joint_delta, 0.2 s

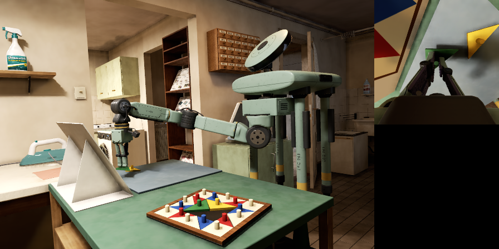R joints 58 104 -84 61 -81 102 -116, 794 -284 73, 0 -1 -100, -86 -52 0, 9. Torso joints 580. Base. Camera 1194 773 294, -58 -81 -6, -81 58 -5

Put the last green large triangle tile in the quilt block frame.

R499504510593525497668491 B500500500
